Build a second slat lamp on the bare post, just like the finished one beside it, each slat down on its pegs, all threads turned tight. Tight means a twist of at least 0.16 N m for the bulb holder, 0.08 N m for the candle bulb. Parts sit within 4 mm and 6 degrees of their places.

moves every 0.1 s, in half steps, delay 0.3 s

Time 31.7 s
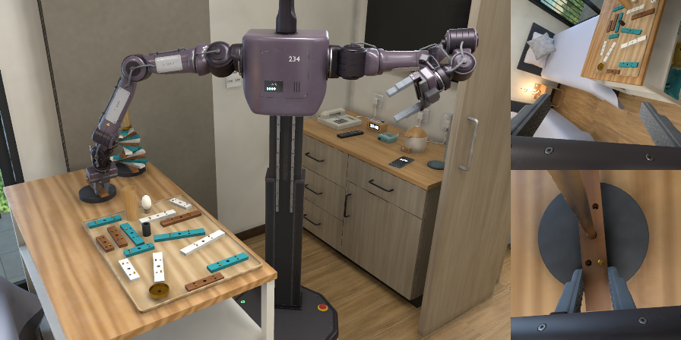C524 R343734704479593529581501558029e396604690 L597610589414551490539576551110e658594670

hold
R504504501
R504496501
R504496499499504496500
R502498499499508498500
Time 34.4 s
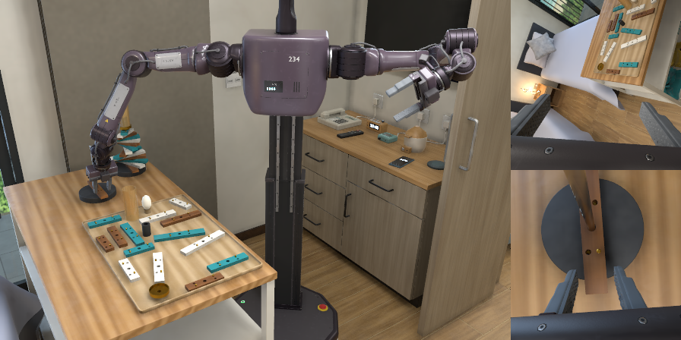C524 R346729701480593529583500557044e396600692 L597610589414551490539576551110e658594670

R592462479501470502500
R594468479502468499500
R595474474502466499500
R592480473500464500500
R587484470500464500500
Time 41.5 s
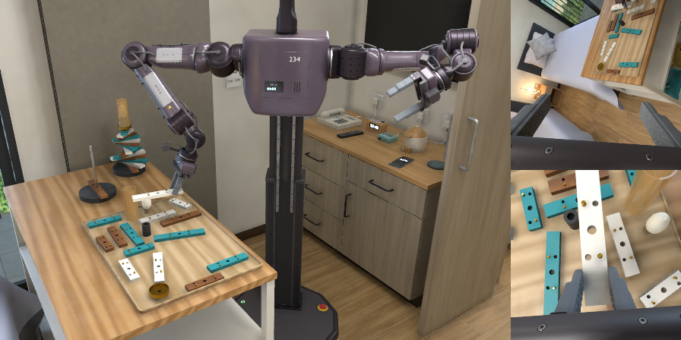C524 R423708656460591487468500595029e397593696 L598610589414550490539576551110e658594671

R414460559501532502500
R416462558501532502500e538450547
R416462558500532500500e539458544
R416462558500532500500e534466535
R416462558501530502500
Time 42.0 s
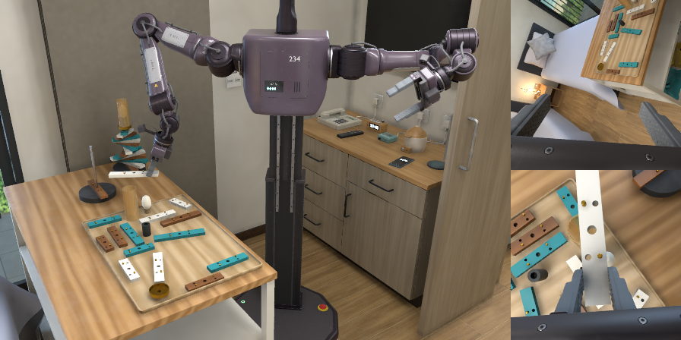C524 R399697672458591499498500600029e405572713 L598610589414550490539576551110e658594670

R416462558501528502500
R416464558500528500500
R416466558500528500500
R416468558500526500500e507500508
R419474557501522502500
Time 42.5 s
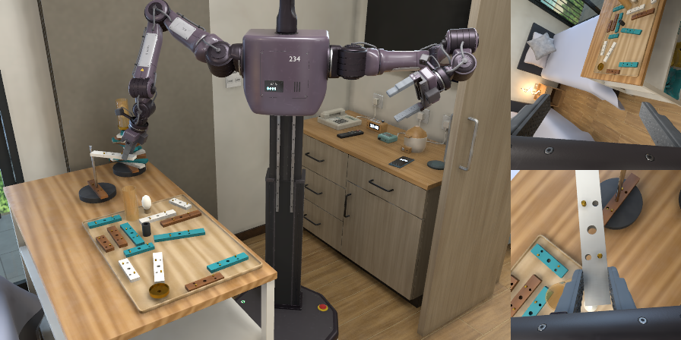C524 R376687687459590512528500596029e415562722 L598610589414550490539576551110e658594670

R428484552501518502500
R444500541500514500500
R459512530500510500500
R478520515
R492522507501502502500
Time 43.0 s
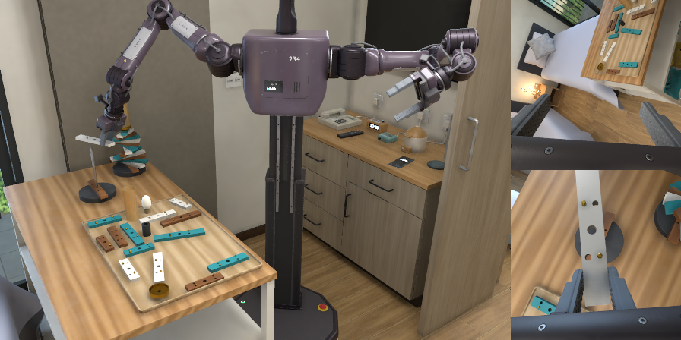C524 R353679703463591521549500587029e416562723 L597610589414551490539576551110e658594670

R499514504
hold
hold
hold
hold
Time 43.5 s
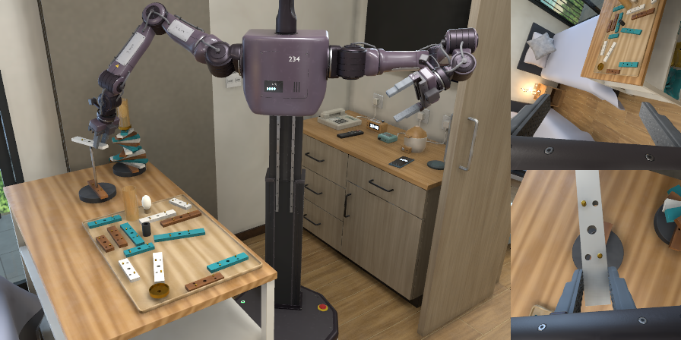C524 R347684707464590523554500584029e412565721 L597610589414551490539576551110e658594670

hold
hold
R503498501
hold
R503498503
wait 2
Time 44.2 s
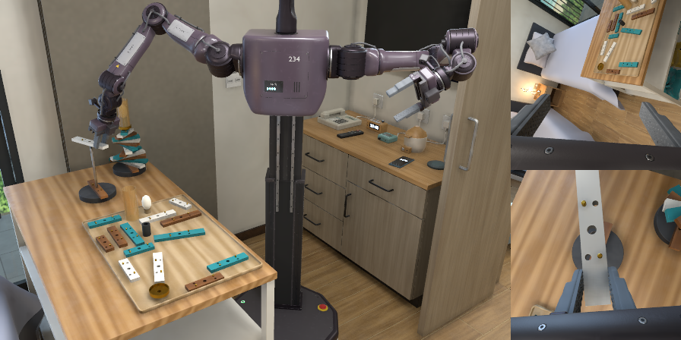C524 R347684707464590523554500584029e412565721 L597610589414551490539576551110e658594670

R503504501
R503506501
R503506503
R503506503
R503510501503500501500
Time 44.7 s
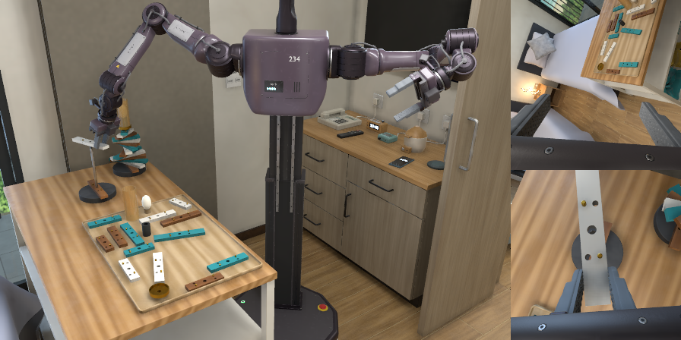C524 R348685707464590523554500584029e412565721 L597610589414551490539576551110e658594670

R501512502505500503500
hold
hold
hold
hold
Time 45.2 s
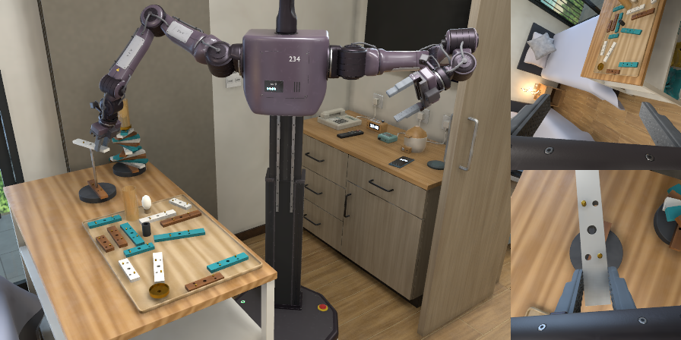C524 R348687707463589525554499584029e411567719 L597610589414551490539576551110e658594670

hold
hold
R503504501504500501500
R502510499507500502500
R500514500
R502516499
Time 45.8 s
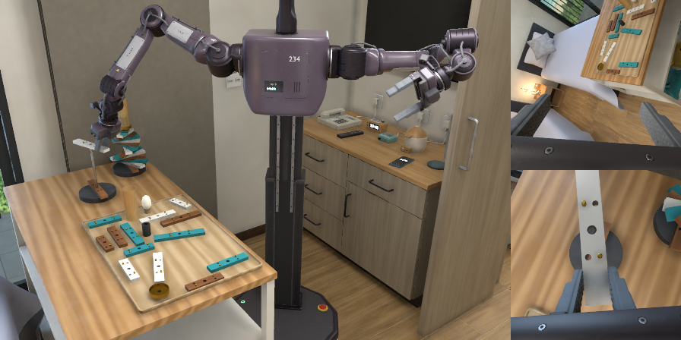C524 R348687707463589525554498584029e410568719 L597610589414551490539576551110e658594670

R503516503493500498500
R503518503489500497500
R501528504491500499500
R501542502
R501558502e478538482
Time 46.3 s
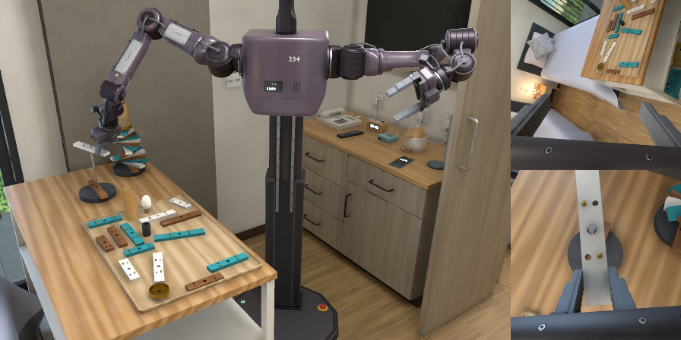C524 R348691707463589526554497584029e408569717 L597610589414551490539576551110e658594670

R501570502e475544474
R501574502e472550465
R501576502e475550462
R503572501
R503566501
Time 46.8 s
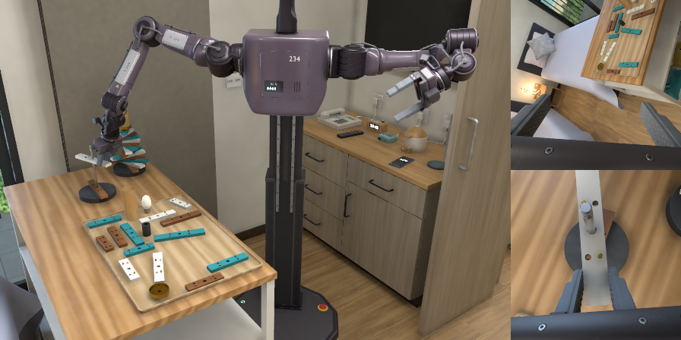C524 R348707707464590523554500584029e402580711 L597611589414551490539576552110e658594670

R503556501
R503546501
R501534502
R501526502
R503518503
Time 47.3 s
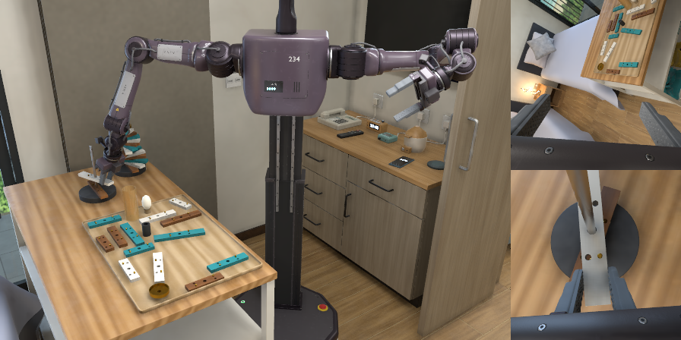C524 R348725707464590523554500584029e398591701 L597610589414551490539576551110e658594670

R503512501
R503506501
hold
hold
hold
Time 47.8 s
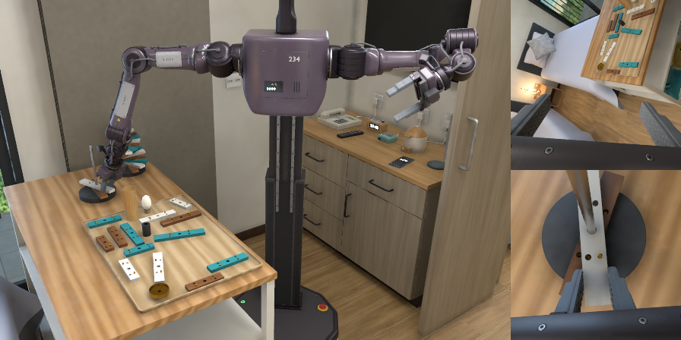C524 R348732707464590523554500584029e397598695 L597610589414551490539576551110e658594670

R501502502499500498515
hold
hold
hold
hold
hold
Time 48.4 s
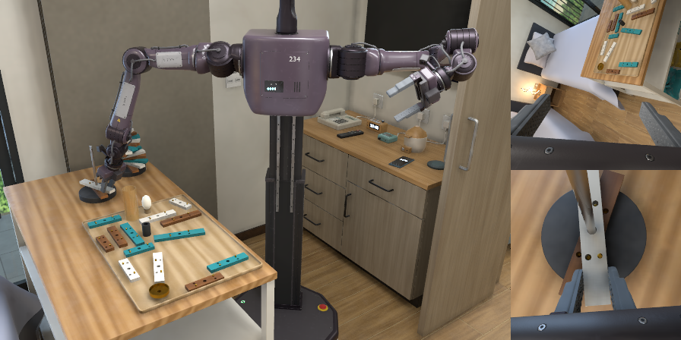C524 R348732707464590523554500584029e397598695 L598611589414550490539576551110e658594670

R503494497
R510482493
R520466491500498500500
R536452487500494500500
R554446485501490502500
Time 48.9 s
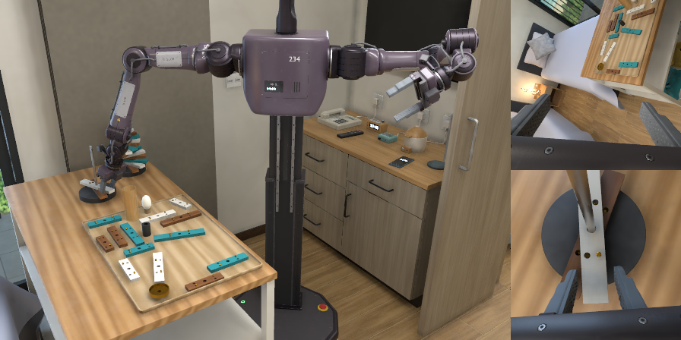C524 R349731706464590523554500584044e397596697 L597610589414551490539576552110e658594670

R572448483500488500500
R584454480500486500500
R589460476500482500500
R592468471500480500500
R591476469500480500500
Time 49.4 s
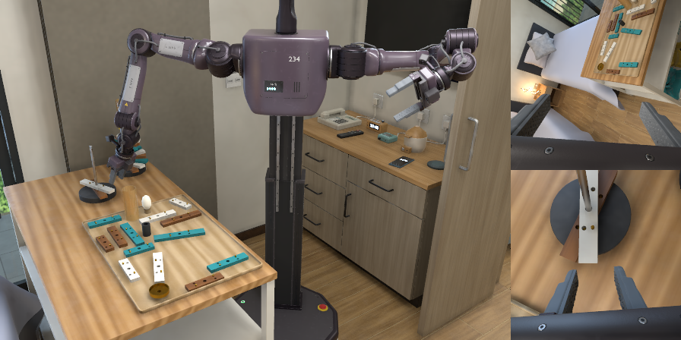C524 R362718702462590520547500588044e400585707 L597610589414551490539576551110e658594670

R590484461500480500500
R589492455499478498500
R586502448499478498500
R582512442500478500500
R577518438500478500500
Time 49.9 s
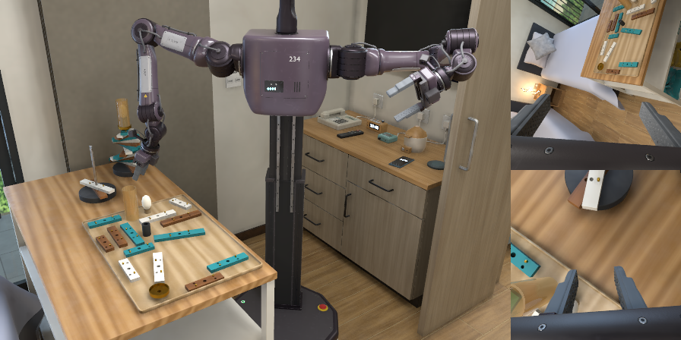C524 R388711692459590512529500596044e403577711 L598610589414551490539576551110e658594670

R571524433500476500500
R570526430500476500500
R567526428499478498500
R567528428499478498500
R567528428500478500500
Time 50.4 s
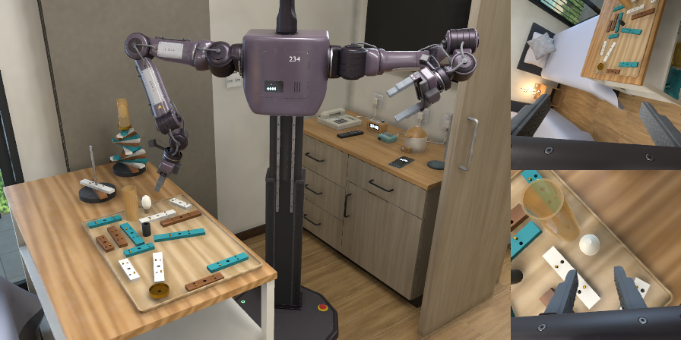C524 R410716674457590503506500600044e398588702 L598610589414551490539576551110e658594670

R565526427500480500500
R565524427500482500500e523580407
R564524429500482500500e532572408
R562524430498482501500
R556524438500486500500
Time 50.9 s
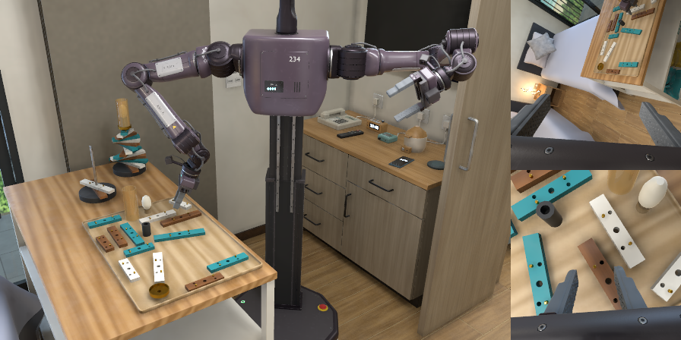C524 R428723653458591494486500599044e397610681 L598610589414551490539576551110e658594670

R548524451500490500500
R533524466500494500500
R519522481
R510514491
hold
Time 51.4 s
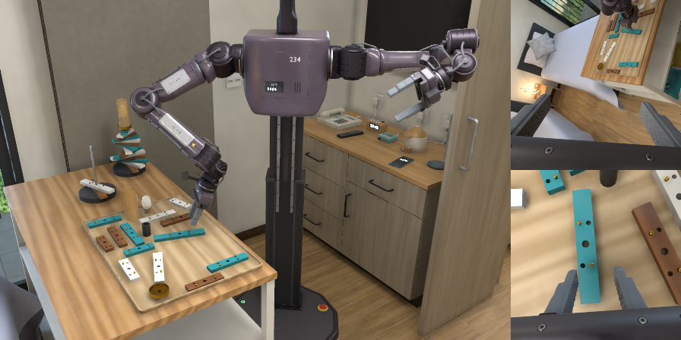C524 R444730636459590488473500596044e407627660 L598611589414550490539576552110e658594671

hold
R497500503
hold
hold
hold
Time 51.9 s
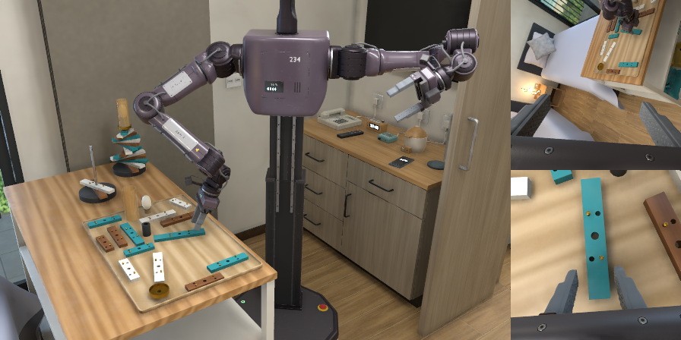C524 R446733634459591489472500596044e410631657 L598610589414550490539576551110e658594671

hold
R496500501
hold
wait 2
R494508502
R490518501
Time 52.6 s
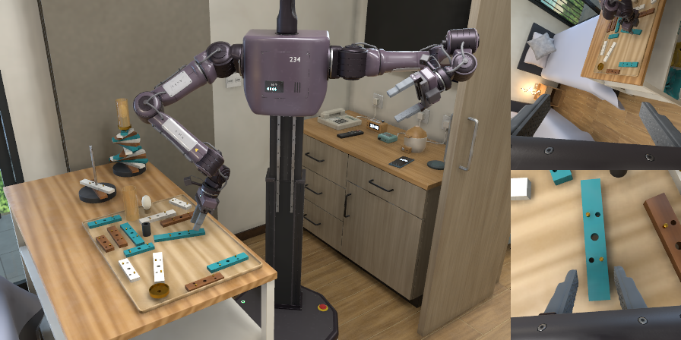C524 R445733633459591489472500596044e410630658 L598611589414550490539576551110e658594671

R490522503
R495524504
R499522503
R499518503
R499510503
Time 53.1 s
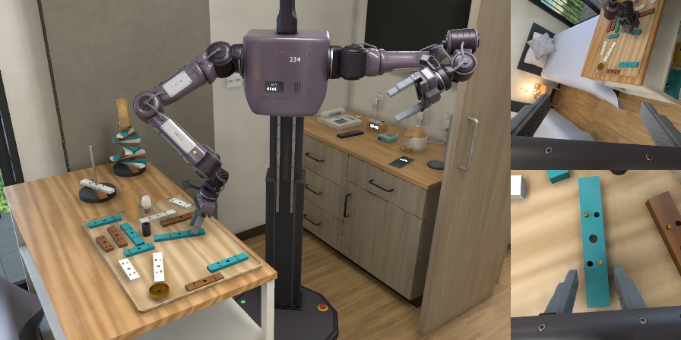C524 R444737634459590489472500596044e410630658 L598611589414550490539576551110e658594671

hold
hold
R498500501499500498460
R498500501500500500460
R499498503500500500460
R501498502498500501460
